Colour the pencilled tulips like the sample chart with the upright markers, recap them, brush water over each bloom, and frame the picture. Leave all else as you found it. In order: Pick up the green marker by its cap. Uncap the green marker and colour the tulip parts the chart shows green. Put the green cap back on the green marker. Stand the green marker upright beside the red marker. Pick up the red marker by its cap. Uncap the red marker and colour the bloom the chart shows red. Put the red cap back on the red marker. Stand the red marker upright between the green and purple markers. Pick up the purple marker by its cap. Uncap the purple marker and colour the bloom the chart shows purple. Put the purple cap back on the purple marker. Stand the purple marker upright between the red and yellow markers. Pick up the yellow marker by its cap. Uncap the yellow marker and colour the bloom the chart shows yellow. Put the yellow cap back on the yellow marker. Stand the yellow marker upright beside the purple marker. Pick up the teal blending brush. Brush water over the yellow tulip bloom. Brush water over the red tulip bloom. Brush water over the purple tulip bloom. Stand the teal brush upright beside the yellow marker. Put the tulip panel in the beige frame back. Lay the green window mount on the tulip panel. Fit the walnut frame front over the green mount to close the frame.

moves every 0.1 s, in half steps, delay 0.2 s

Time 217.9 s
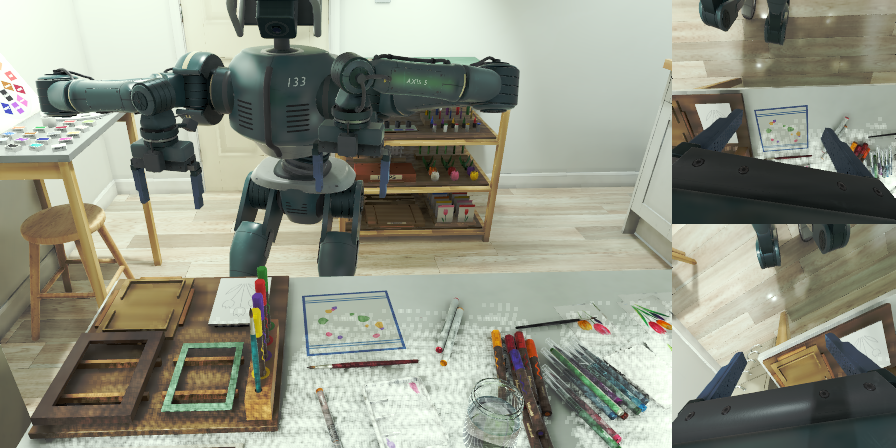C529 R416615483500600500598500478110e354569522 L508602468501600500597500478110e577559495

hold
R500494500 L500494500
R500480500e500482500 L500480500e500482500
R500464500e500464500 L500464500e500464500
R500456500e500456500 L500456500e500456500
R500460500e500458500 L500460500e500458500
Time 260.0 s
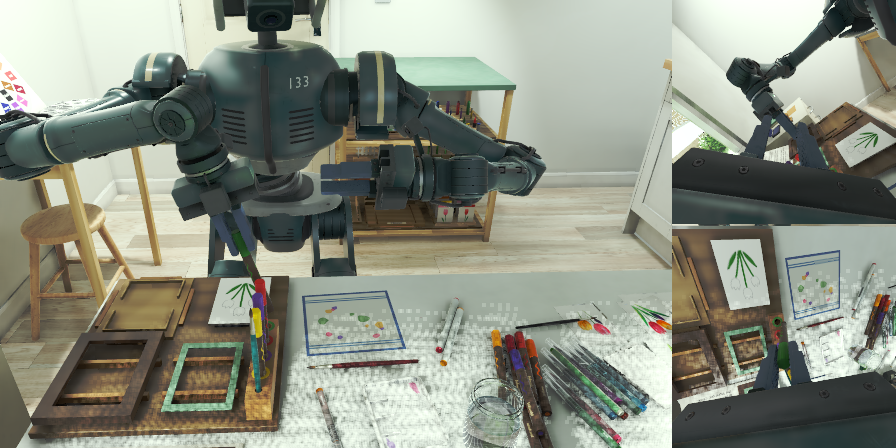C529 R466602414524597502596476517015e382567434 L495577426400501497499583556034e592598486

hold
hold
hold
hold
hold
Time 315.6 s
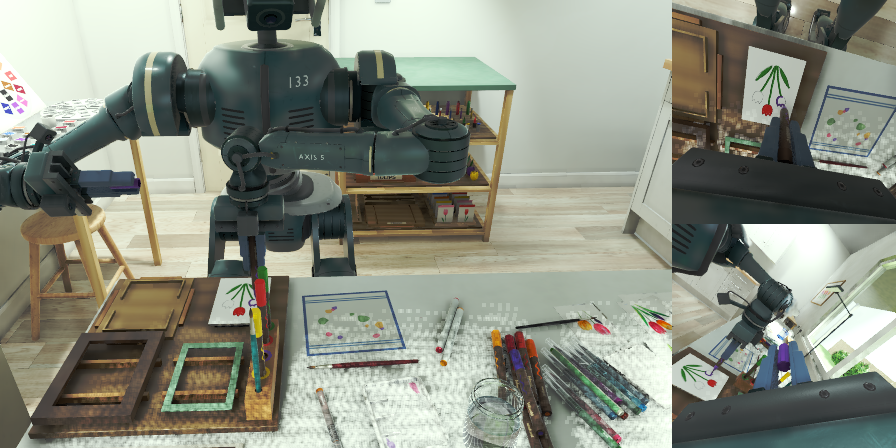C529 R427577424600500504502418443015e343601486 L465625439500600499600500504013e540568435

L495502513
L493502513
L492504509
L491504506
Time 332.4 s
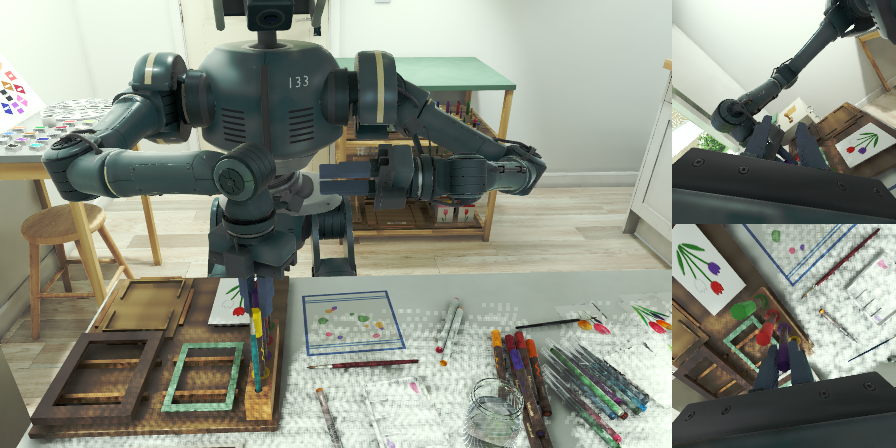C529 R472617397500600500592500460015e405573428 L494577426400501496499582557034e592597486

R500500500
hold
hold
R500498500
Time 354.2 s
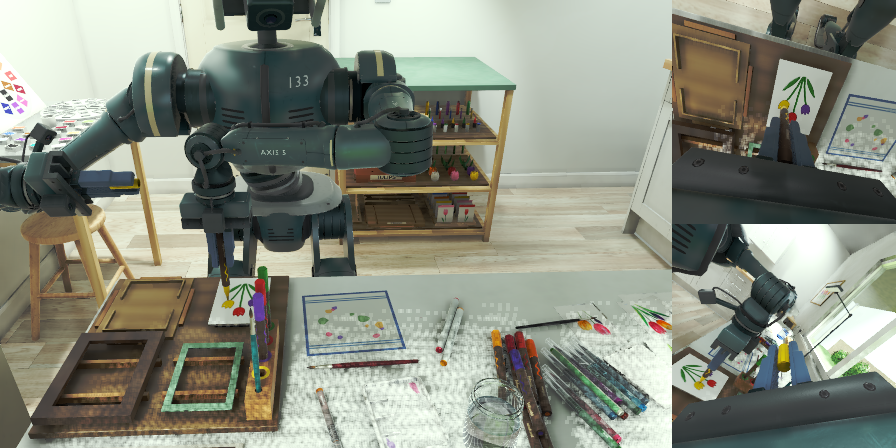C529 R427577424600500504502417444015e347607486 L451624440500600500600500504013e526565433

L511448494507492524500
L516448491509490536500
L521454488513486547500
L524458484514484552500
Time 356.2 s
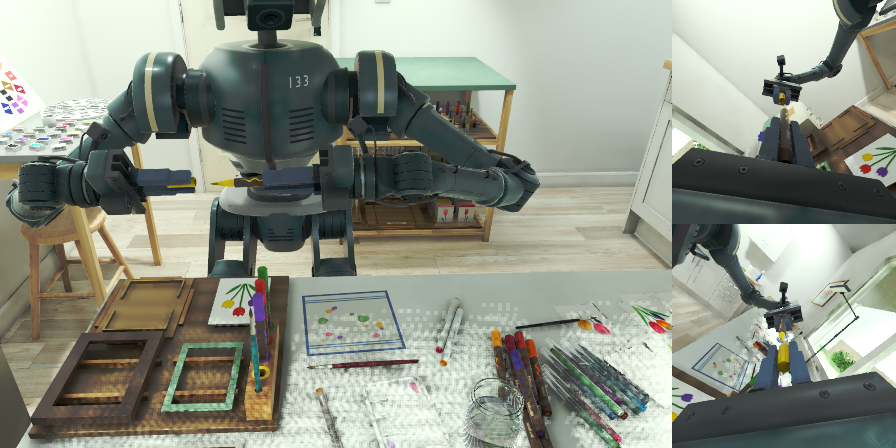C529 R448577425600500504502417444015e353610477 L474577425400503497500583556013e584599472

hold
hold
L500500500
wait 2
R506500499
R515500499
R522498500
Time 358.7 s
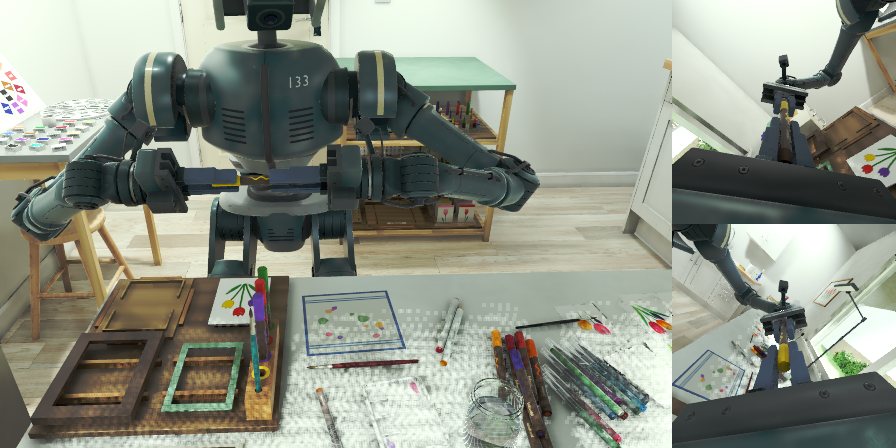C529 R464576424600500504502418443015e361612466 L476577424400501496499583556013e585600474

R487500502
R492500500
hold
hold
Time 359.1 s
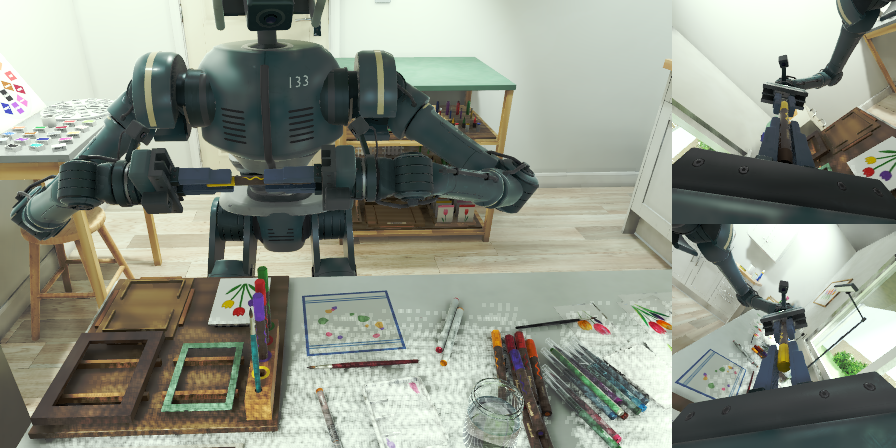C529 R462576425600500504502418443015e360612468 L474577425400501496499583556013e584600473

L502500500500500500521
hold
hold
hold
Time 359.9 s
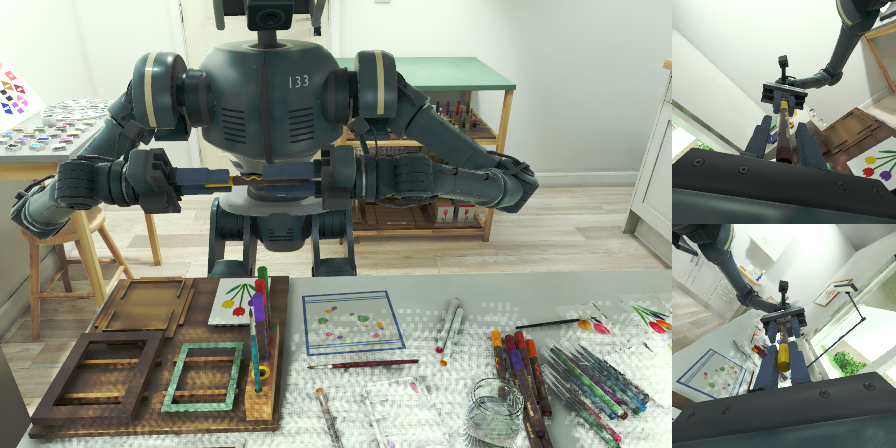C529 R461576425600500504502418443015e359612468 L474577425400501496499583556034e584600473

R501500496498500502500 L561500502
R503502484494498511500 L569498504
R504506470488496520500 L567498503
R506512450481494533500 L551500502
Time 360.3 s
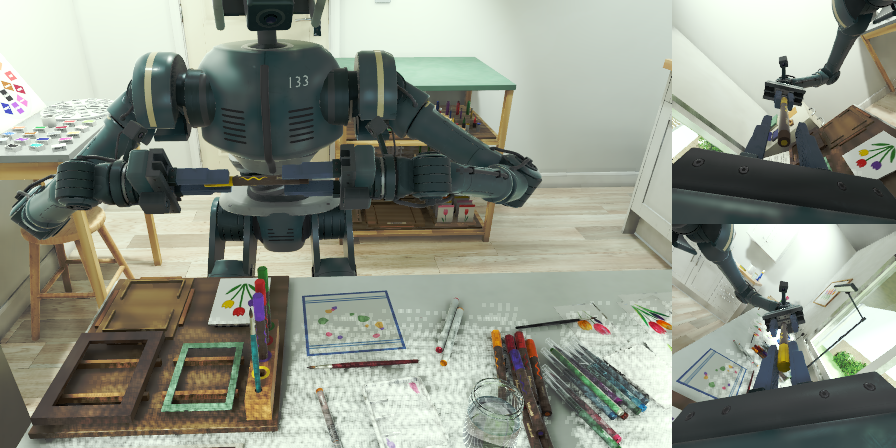C529 R461577424600501504503417444015e359612468 L483577425400501496499583556034e588599479

R509516436475492544500 L530500502
R508516428472490547500 L514500501
R506516428470490549500 L504500499
R506518428470490549500
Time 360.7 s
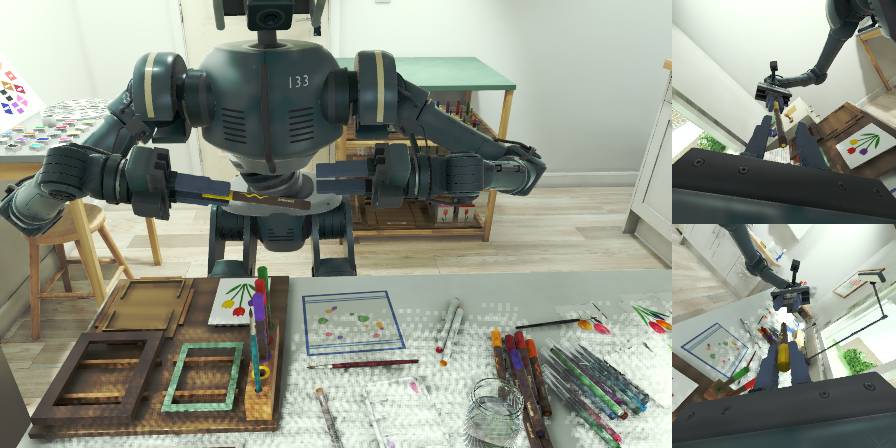C529 R463579415597524507525414456015e363603456 L494577426400501496499583556034e592597486

R506522432472490549500
R504530442474486550500
R503538454474484550500
R503546464476482550500
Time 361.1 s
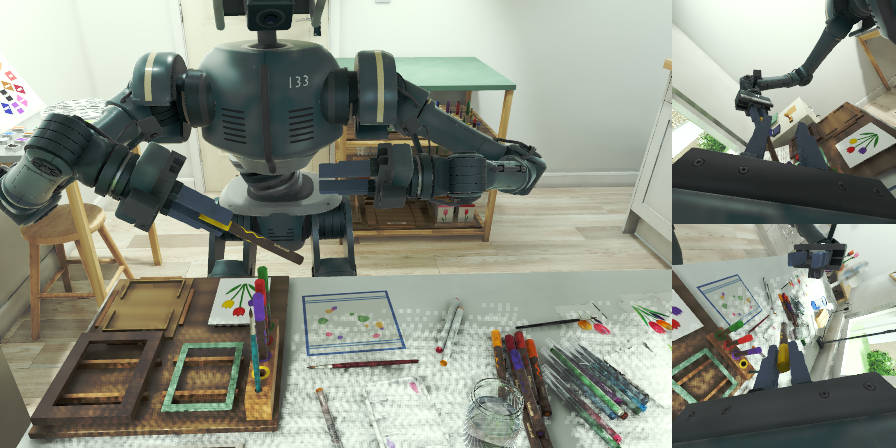C529 R464583399581558506558422477015e373589441 L494577426400501496499583556034e592597486

R504550470480480549500
R506552479482476549500
R511552486484476550500
R513550495487478542500
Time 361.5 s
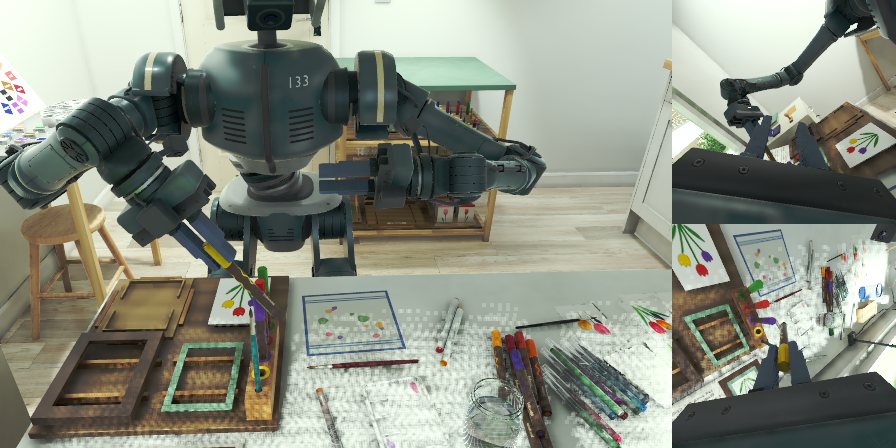C529 R464592390554584503584446498015e384578433 L494577426400501496499583556034e592597486

R513546498491482535500
R506536499494490521500
R504522501498496510500
R502512502
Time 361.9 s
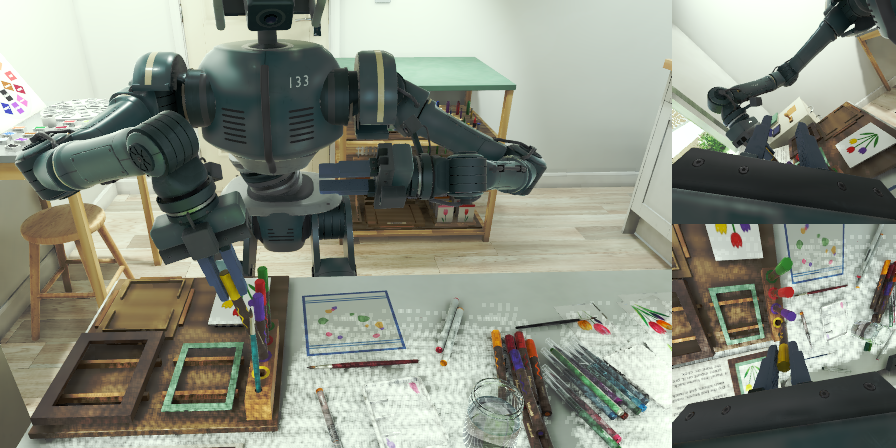C529 R466603388524597501596476517015e396573430 L494577426400501496499583556034e592597486

hold
hold
hold
hold
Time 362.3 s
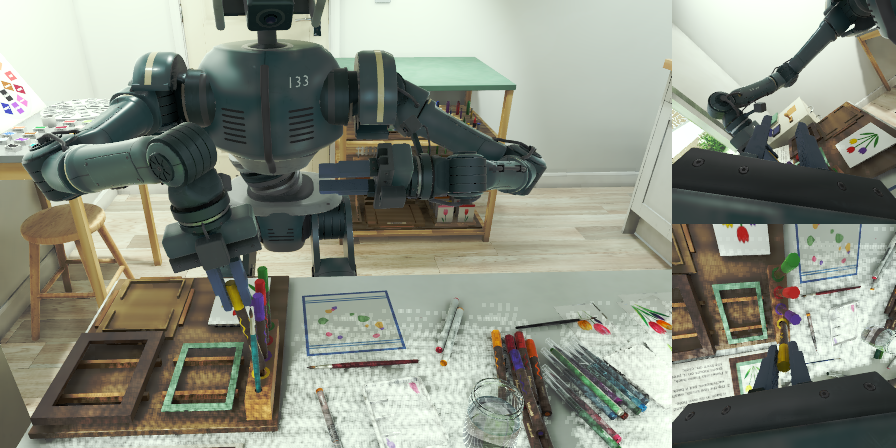C529 R467606388520598501596480519015e398573429 L494577426400501496499583556034e592597486

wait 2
R500506500
R500512498
R500514500500504500500
R498510500500508500500
R492506498502514500500
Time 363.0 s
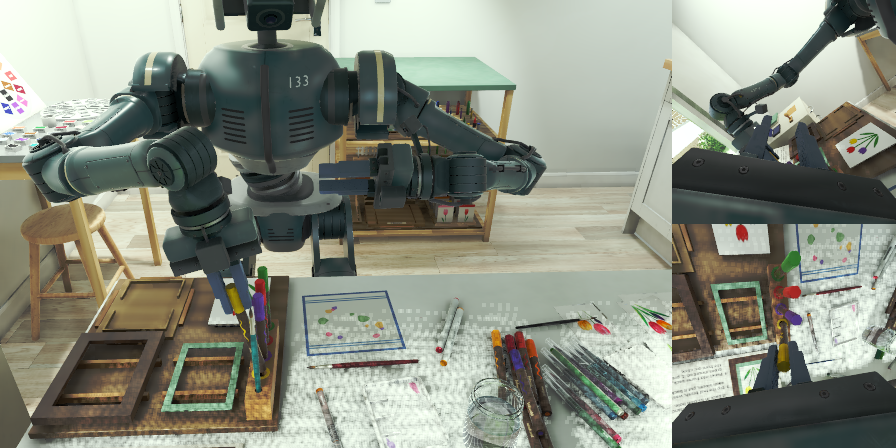C529 R467608388520598501596480518015e398574429 L494577426400501496499583556034e592597486

R490504500504520501500
R500504500505526507500
R514506501505530515500
R522510502504532521500
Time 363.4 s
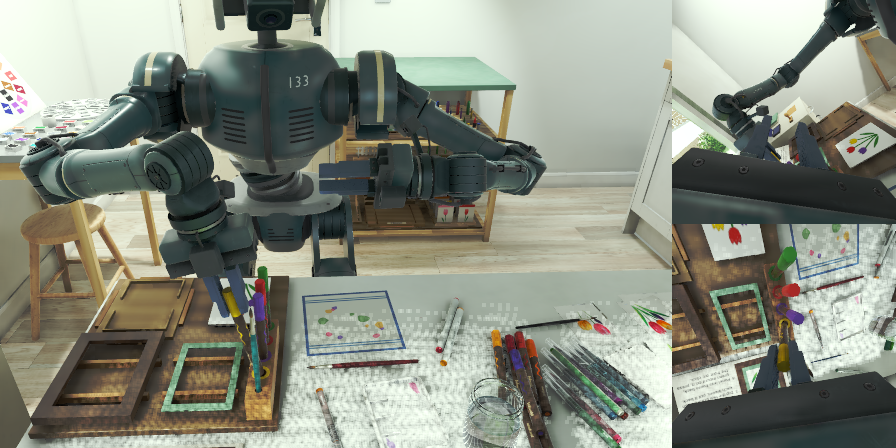C529 R466609388520598500598480506015e396575430 L494577426400501496499583556034e592597486

R522510502502530521500
R514506501502518513500
hold
hold
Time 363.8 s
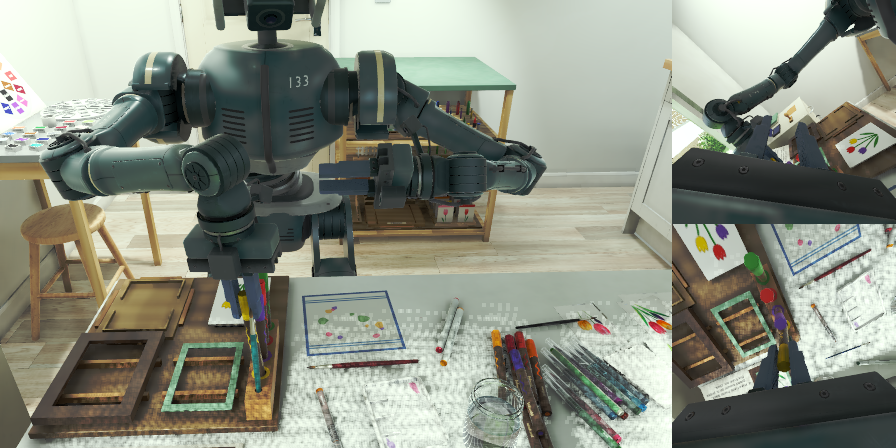C529 R470611389507600500598493484015e405572428 L494577426400501496499583556034e592597486

hold
R506508501499514506500
R512518500500526512500
R510526500500532510500
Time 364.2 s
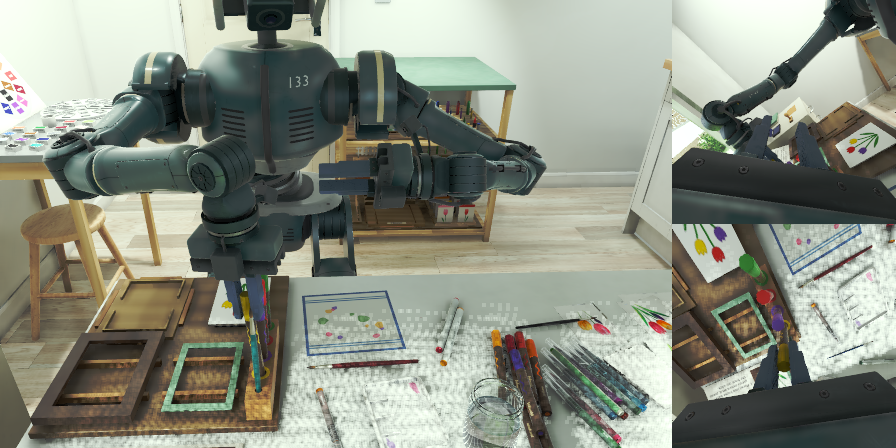C529 R470611388506600500598494482015e406572428 L494577426400501496499583556034e592597486

R504526501501530504500
R500522500500518500500
R502516500500506500500
hold
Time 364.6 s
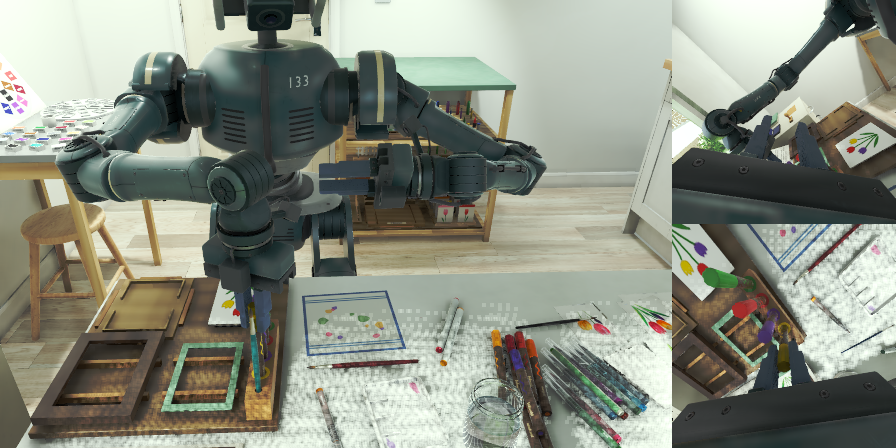C529 R472616389500600500592500461015e410573428 L494577426400501496499583556034e592597486

R500502500500500500519
hold
hold
hold
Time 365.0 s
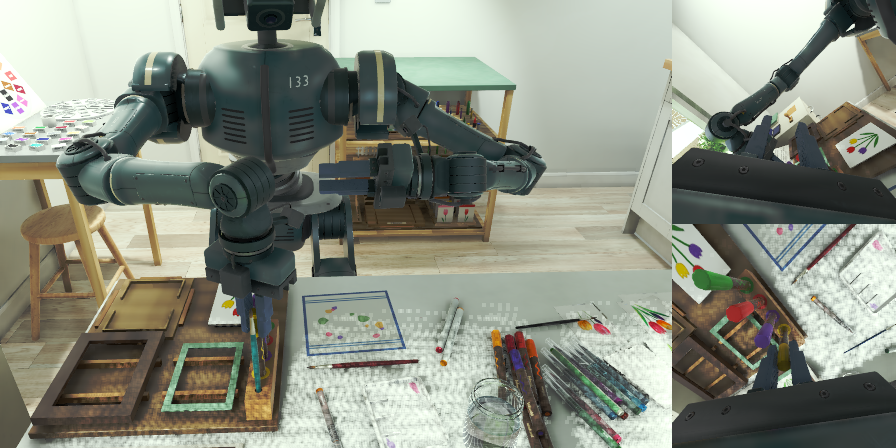C529 R472618389500600500592500460021e410574428 L494577426400501496499583556034e592597486

R500498500
R500490500
R500478500
R500460500
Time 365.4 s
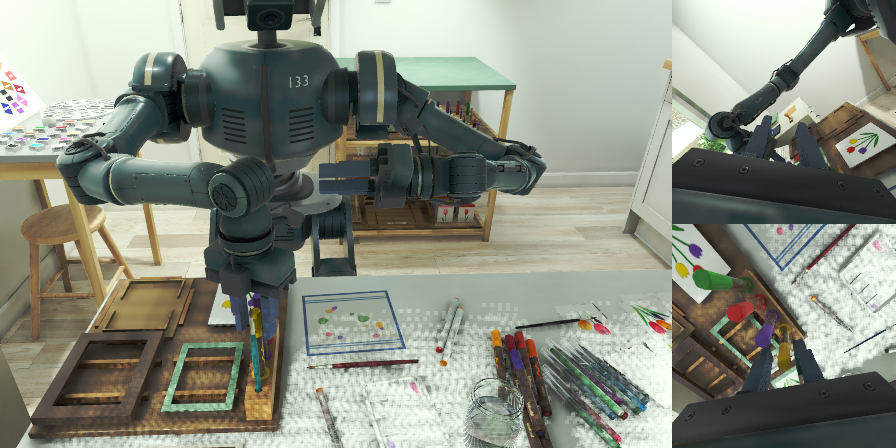C529 R472617389500600500592500460034e410574428 L494577426400501496499583556034e592597486

R500444500
R501434496
R502436488500500500496e514452501
R501452474e520452502
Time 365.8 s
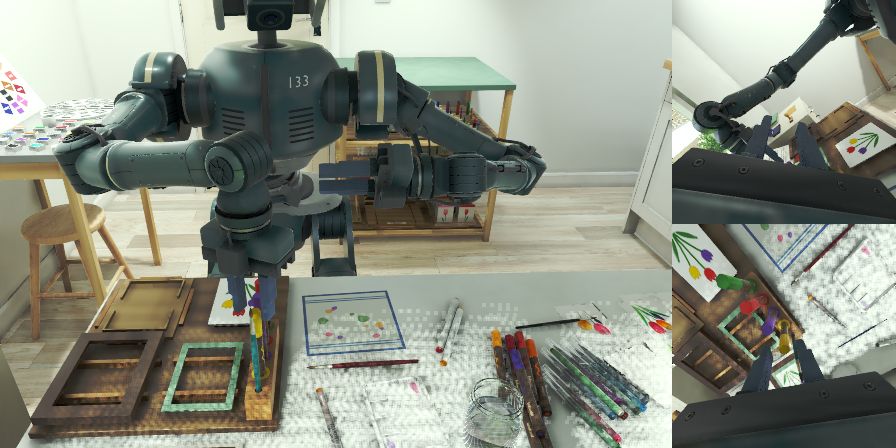C529 R472608388500600500592500460034e411570428 L494577426400501496499583556034e592597486

R501470465
R502486468
R501496474
hold
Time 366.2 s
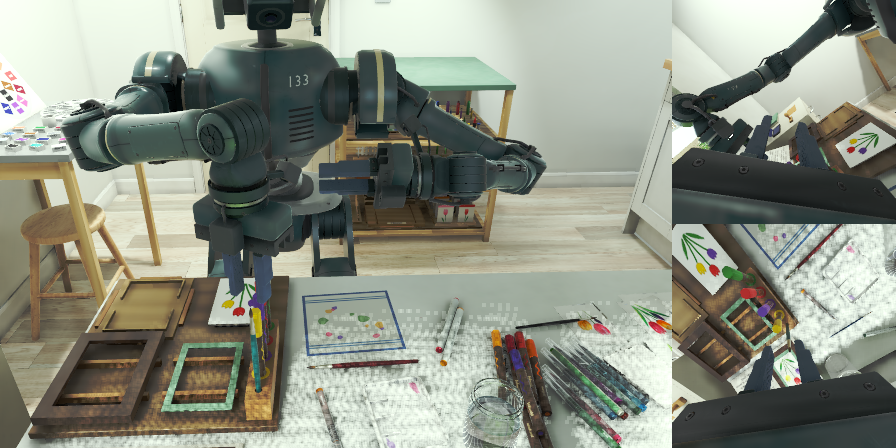C529 R472599383500600500592500460030e415561428 L494577426400501496499583556034e592597486

R499502496500500500500
hold
hold
hold
hold
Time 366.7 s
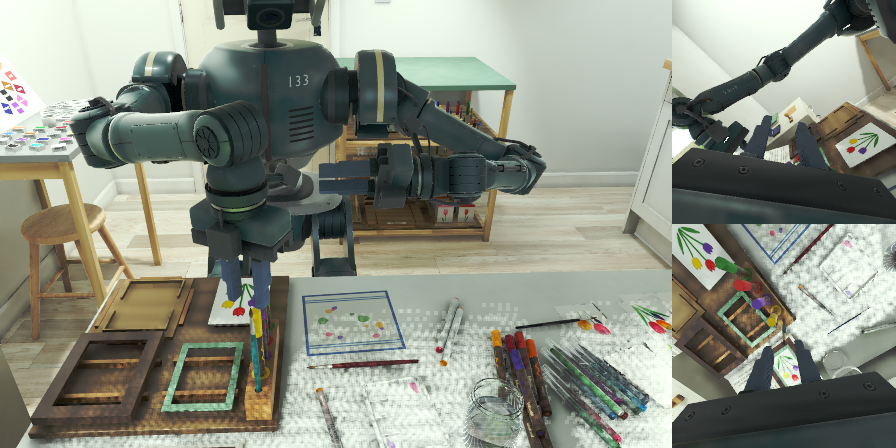C529 R472599380500600500592500460030e418560429 L494577426400501496499583556034e592597486

hold
R500506500
R502516500
R502532500
R500544500
R498550500
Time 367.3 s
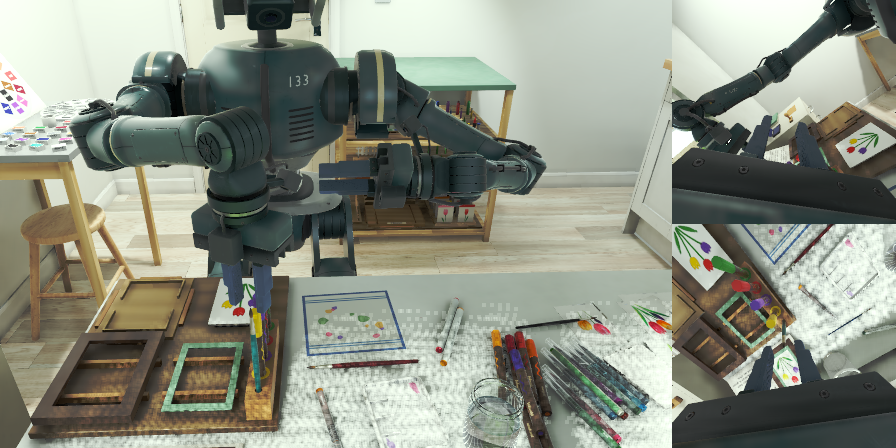C529 R473601380500600500592500460030e418561429 L494577426400501496499583556034e592597486

R500552500
R500550500
R500548500
R500536500
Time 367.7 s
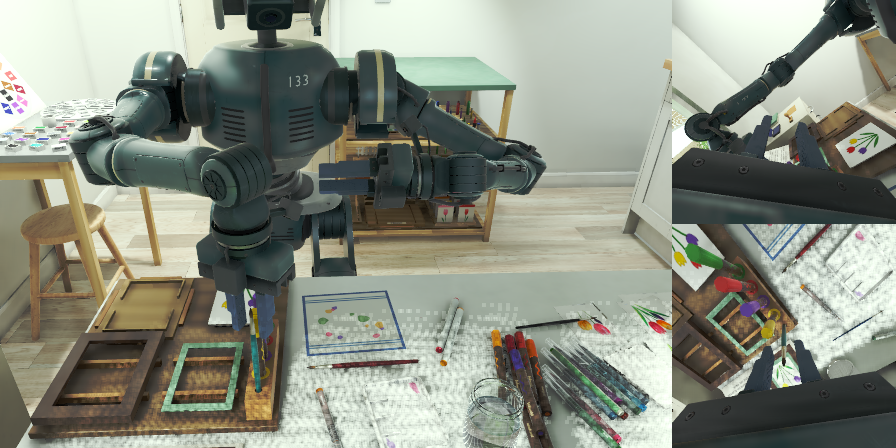C529 R473612380500600500592500460030e417566428 L494577426400501496499583556034e592597486

R500524500
hold
R500504500
hold
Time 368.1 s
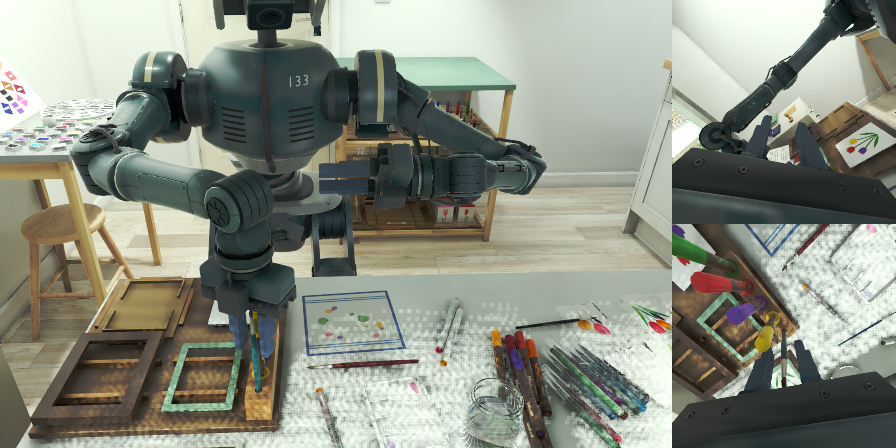C529 R473619380500600500592500460030e416570428 L494577426400501496499583556034e592597486

R500500500500500500470
hold
hold
hold
hold
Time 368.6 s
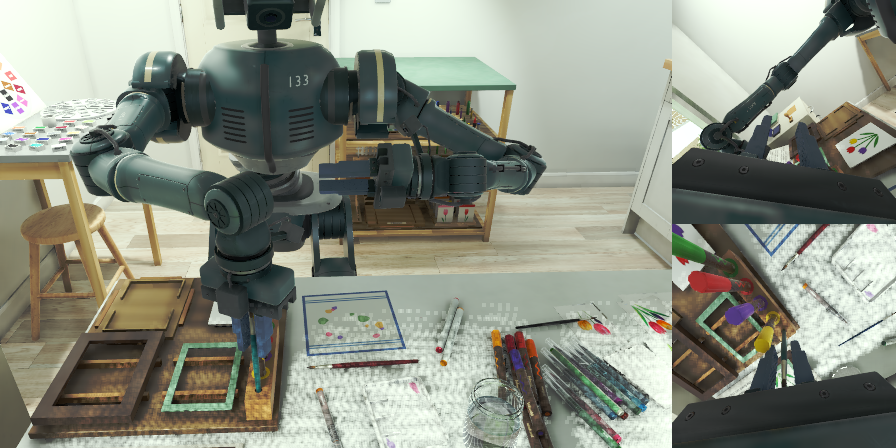C529 R473619380500600500592500460016e416570428 L494577426400501496499583556034e592597486

hold
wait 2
R500488500 L498502500500502500496
R500472500 L496502501
R502448500 L496502501
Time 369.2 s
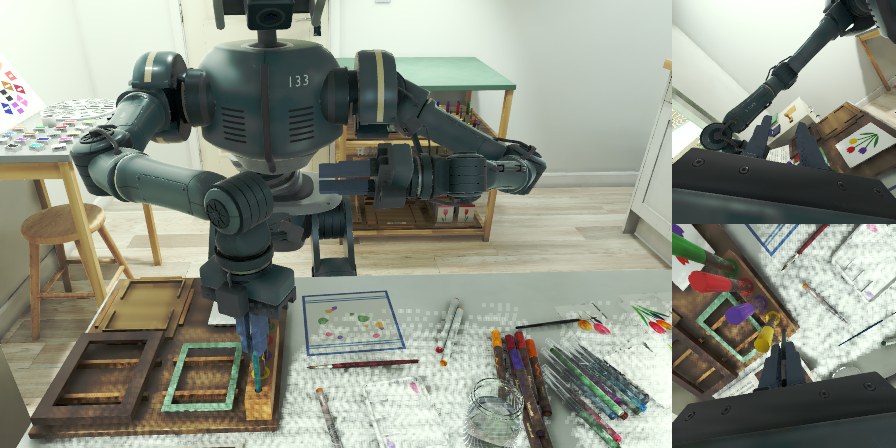C529 R473619380500600500592500460007e416570428 L494577426400501496499583556034e592597486

R500430500 L495502503
R498422500501500494500
R494426499501502484500 L498500500
R490438500502504468500
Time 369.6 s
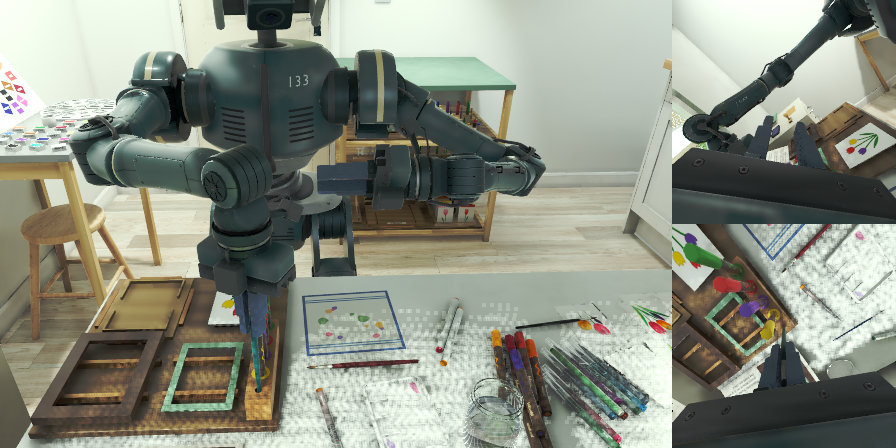C529 R473609380500600500592500460007e417565428 L493577426400501497499583556030e591597486

R487448504503504456500
R485454511504504448500
R486458520505504444500
R486460528508504442500
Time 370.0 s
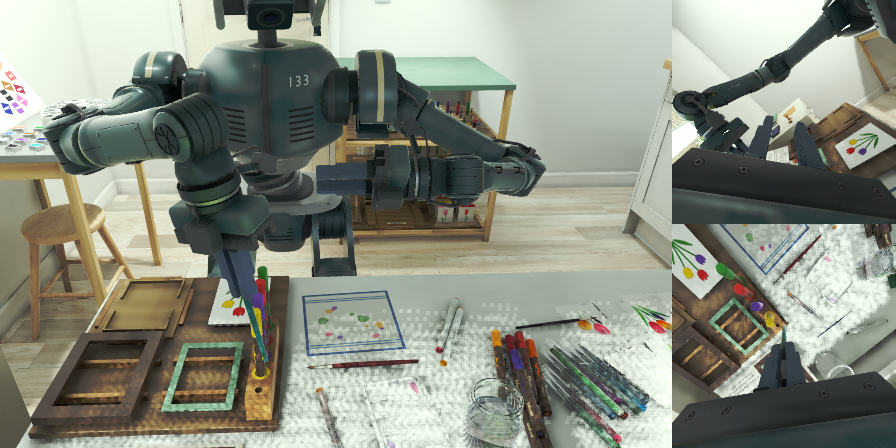C529 R471595381521598501589481458007e406563428 L493577426400501497499583556030e591597485

R487462536508504442500
R489466547507504444500
R488472559507504444500
R487478573509504443500e426590554
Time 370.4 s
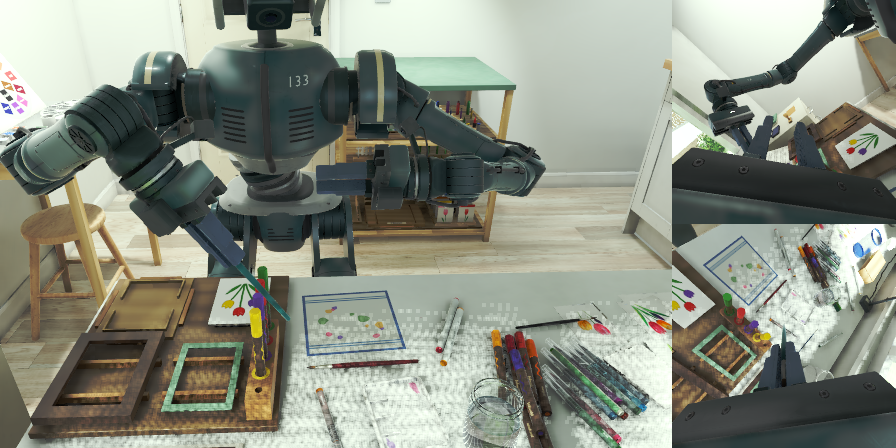C529 R468586386559580503572448454007e387573432 L493577426400501497499583556030e591597485

R487482583509502443500
R489484585508502442500
R487482587508502442500
R485484585509500445500
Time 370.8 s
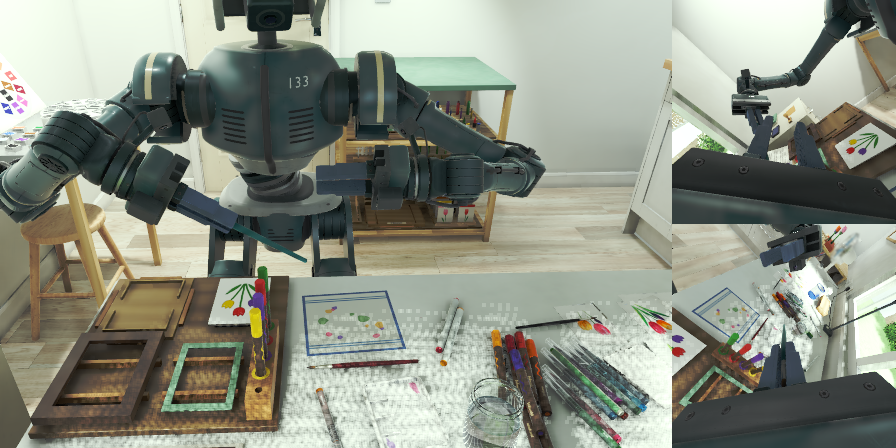C529 R466581402587549504544426449007e370591443 L493577426400501497499583556030e591598485

R487486577508500451500
R491490557506500462500
R493494535503500476500
R497498516502500488500
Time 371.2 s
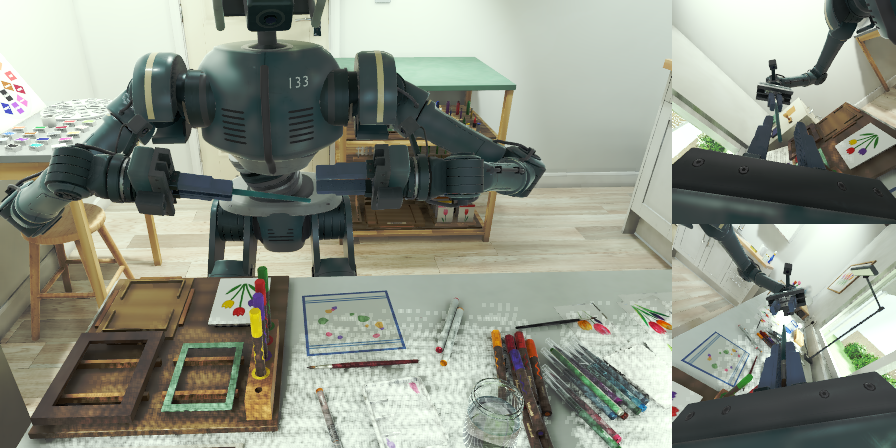C529 R463577420599512504512418445007e360608462 L493577426400501497499583556030e591598485

R499500504
hold
R500500500
hold
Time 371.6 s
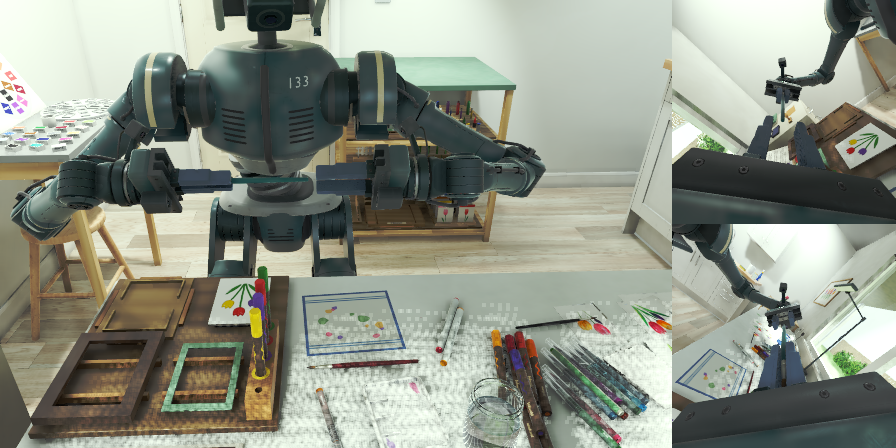C529 R462576425600500504503418443007e360612468 L493577426400501497499583556030e591598485

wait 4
R502500502
hold
hold
hold
L494500499
L486500499
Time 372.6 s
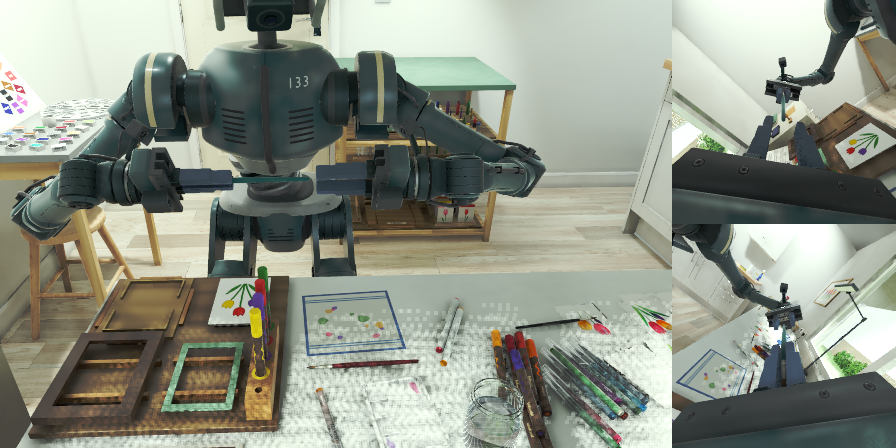C529 R462576425600500504503418443007e360612468 L493577426400501497499583556030e591598485

L472498498500498502500
L460498498
L447498498
L439500498
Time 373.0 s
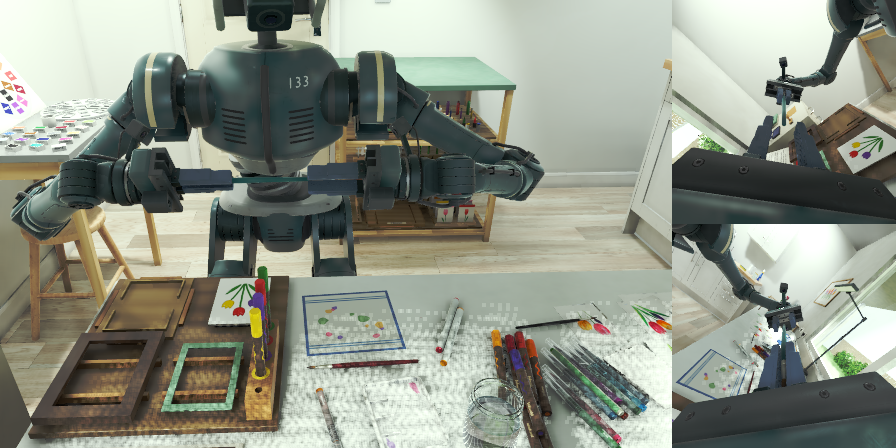C529 R462576425600500504503418443007e360612468 L489577425400500496498583556030e590599483

L439502498
L444502497
L458500498
L474500499
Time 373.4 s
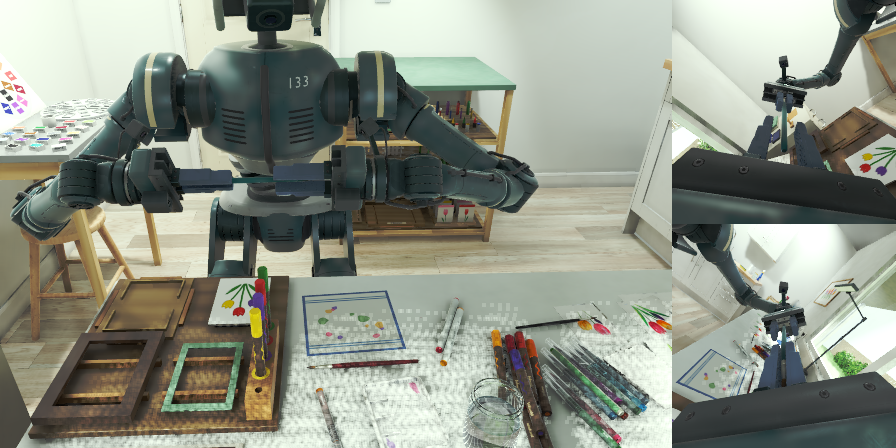C529 R462576425600500504503418443007e360612468 L476577425400500496498583556030e585601475

L490500500
hold
L500500500
L500500500500500500470
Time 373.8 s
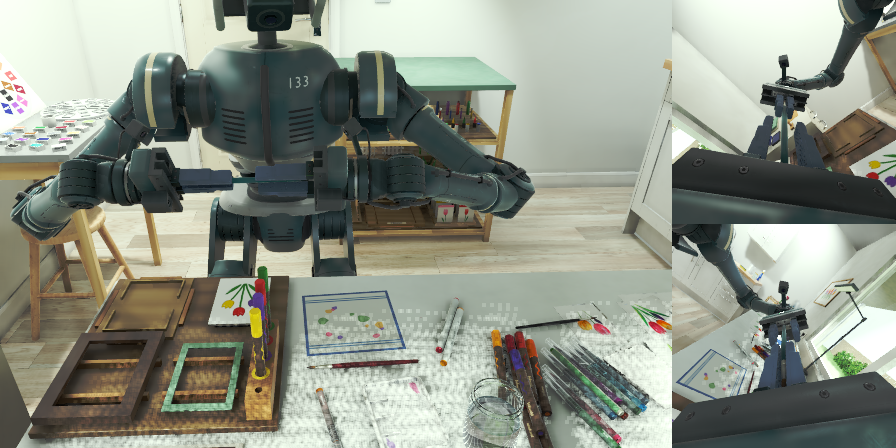C529 R462576425600500504503418443007e360612468 L471577425400500496498583556030e582602471

hold
hold
hold
hold
hold
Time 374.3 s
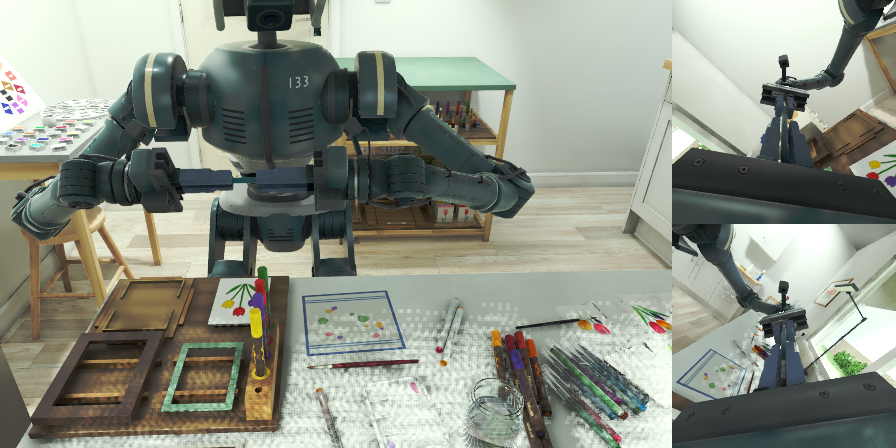C529 R462576425600500504503418443007e360612468 L471577425400500496498583556008e582602471

hold
hold
R500500500500500498523
hold
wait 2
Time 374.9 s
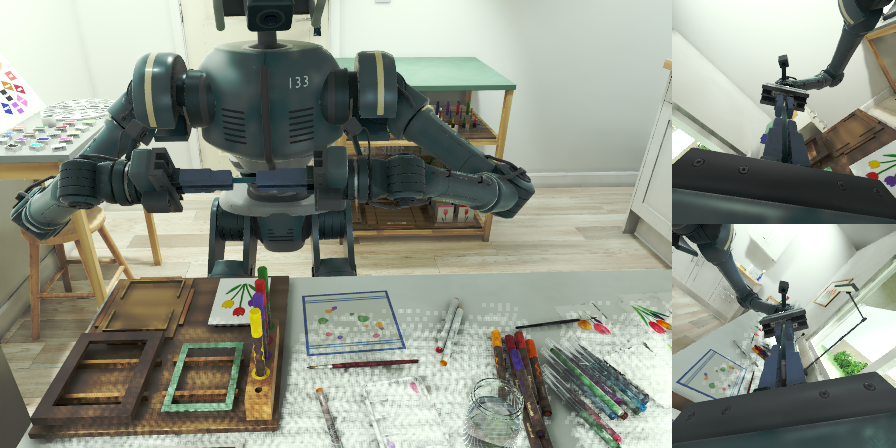C529 R462576425600500504502418443009e360612468 L471577425400501496499583556007e582602471

hold
hold
R492500500 L506500501
R480500500 L518500502
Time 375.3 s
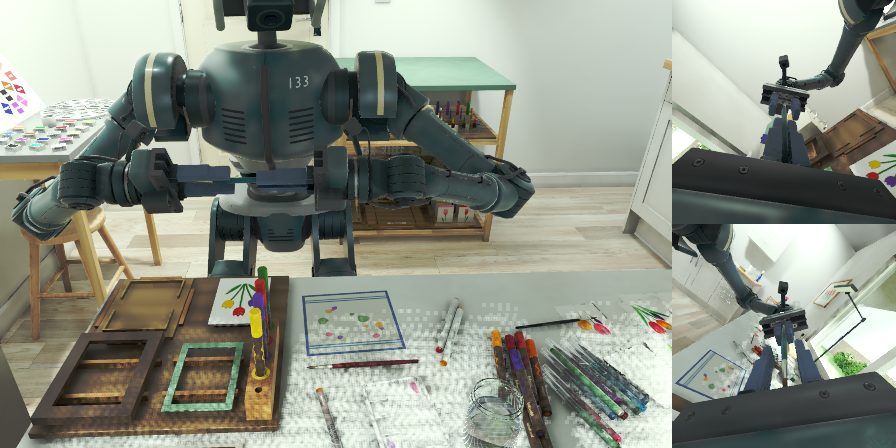C529 R462576425600500504502418443030e360613468 L471577425400500496498583556007e582602471

R458502498 L540500502500500498500
R431502496 L563500500
R422508501504502503500 L575504493496502489500
R431518509511504508500e453472552 L575508482491504476500e529456516
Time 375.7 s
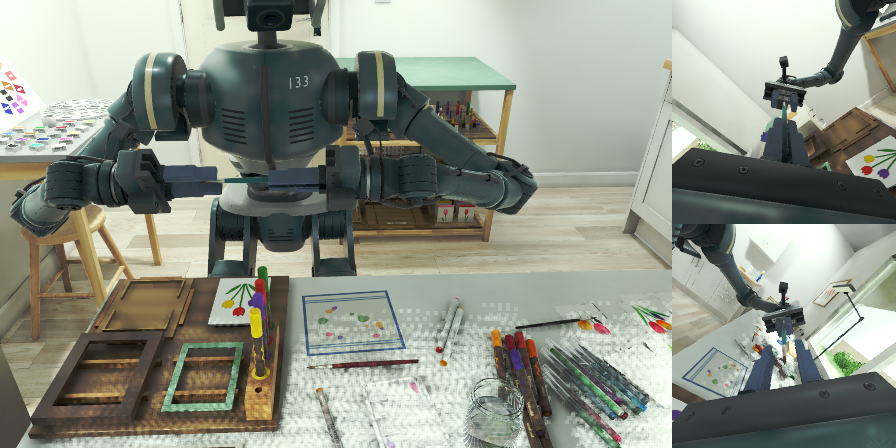C529 R455577425600500504502418443030e358612471 L478577425400501496499583556007e584601474

R453534519522506515500e449460553 L569512471485506462500
R478550530532510523500 L565516462483508452500
R494560538540512526500 L564518456482508447500
R502564541543514529500 L566518454480508445500
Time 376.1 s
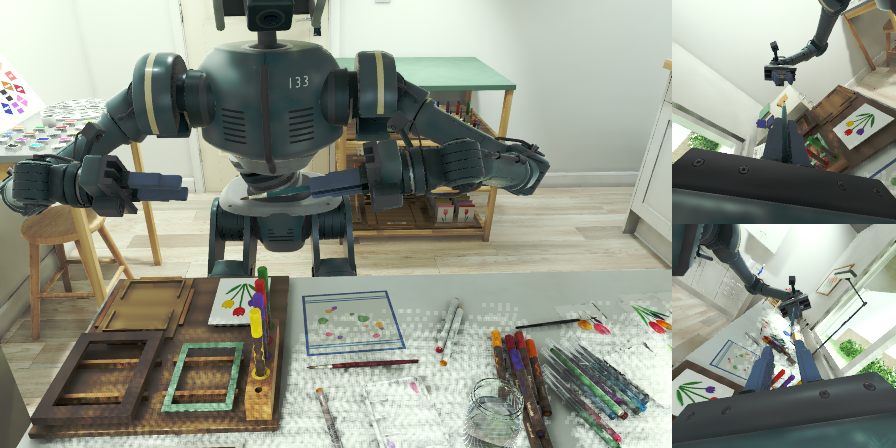C529 R443582428600508501506425434030e348607482 L493579421402521499518585549007e590594478

R502566543545514529500 L567518452478508445500
R501566545543512529500 L567516452478506445500
R501566545543512529500 L567516452480506445500
R501564545543514529500 L569516453480508445500
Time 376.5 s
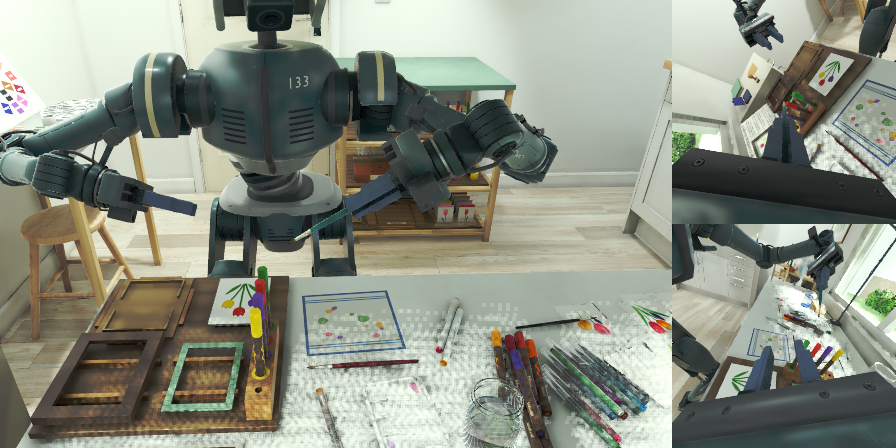C529 R443596437596529496511452413030e339593490 L508583410418558498554577534007e589584470

R501562545543514529500 L571514451478508445500
R501560545541512529500 L571512451478508445500
R501550537534510523500 L569512451480508445500
R501534525524506515500 L571512449478506445500
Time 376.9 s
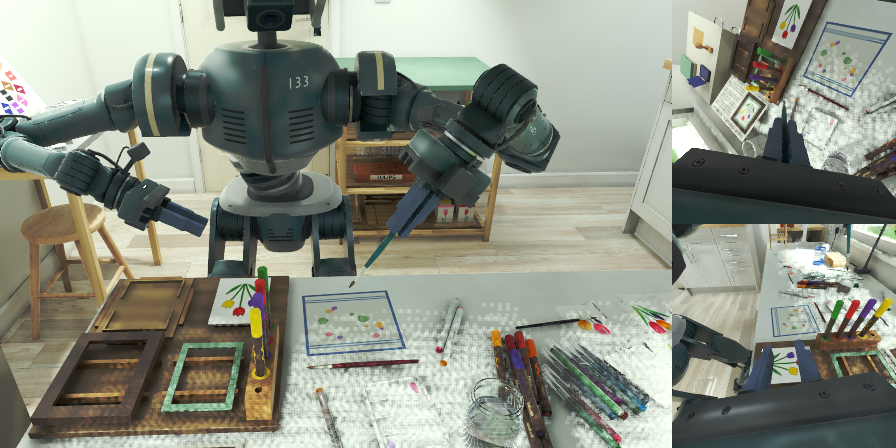C529 R443609447587550499508484402030e336585492 L523586400448585491582553520007e585576463

R499518514513504509500 L571510449478508445500
L571508449478508445500
L564512454481508451500e495480493
L550520463484506460500e500488498
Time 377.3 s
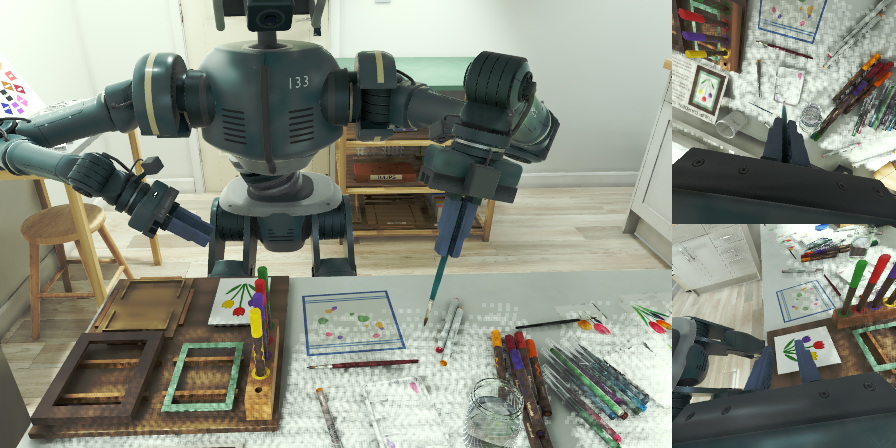C529 R443616451582558503504500400030e336585491 L538588389484597480598518510007e582569458

L533526476489504473500
L516524489495502487500
L505518497
hold
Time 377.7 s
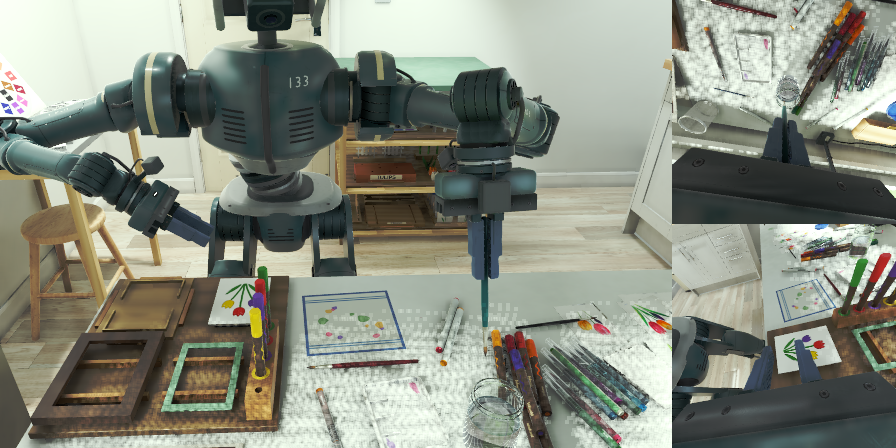C529 R443616451581558503504500400030e336585491 L548592382508595470600493505007e581567458

hold
hold
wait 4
L505508497
L507520493
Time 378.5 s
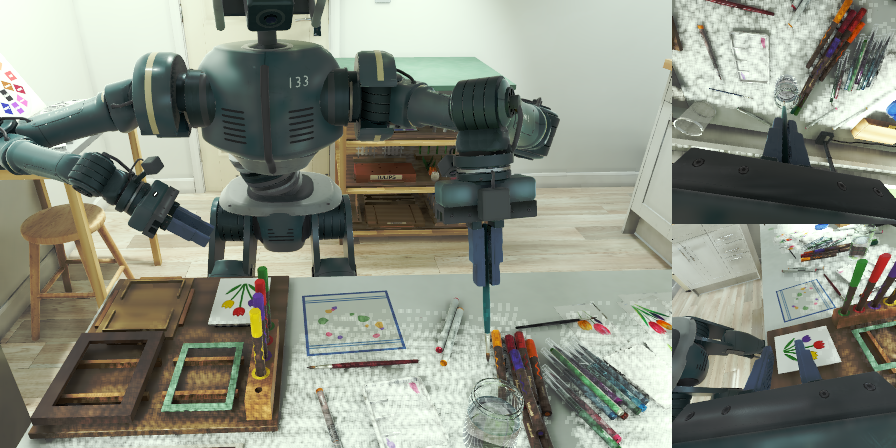C529 R443616451582558503504500400030e336585491 L548594382509595470600493505007e582568458

L511536488
L511550484
L512560482
L508562479
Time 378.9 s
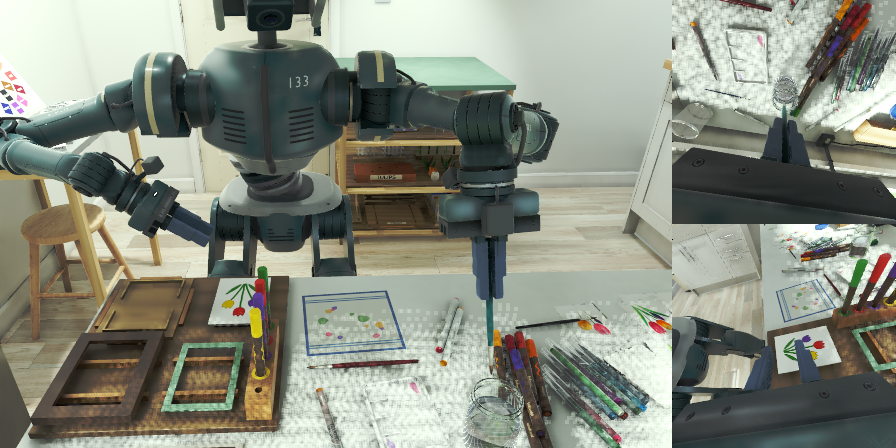C529 R443616451582558503504500400030e336585491 L550599380508595470600493505007e582570458

L504560480
L504556482
L505544487
L504528491
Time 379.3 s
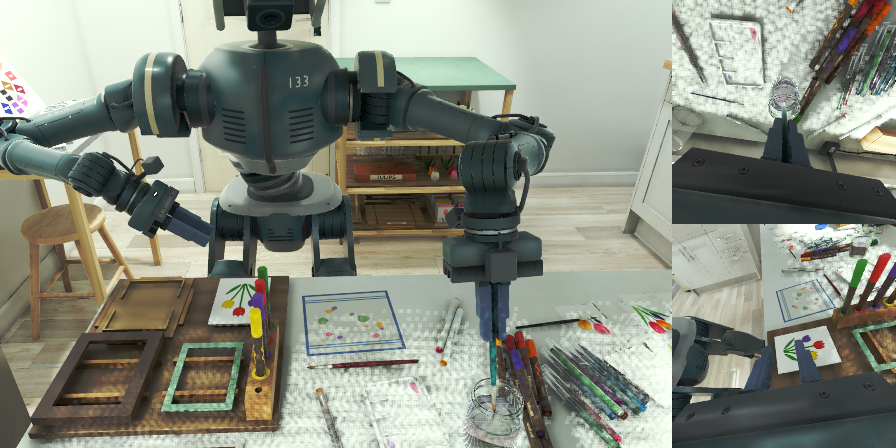C529 R443616451582558503504500400030e336585491 L551613376508595470600493505007e581575458

L501512496
hold
hold
hold
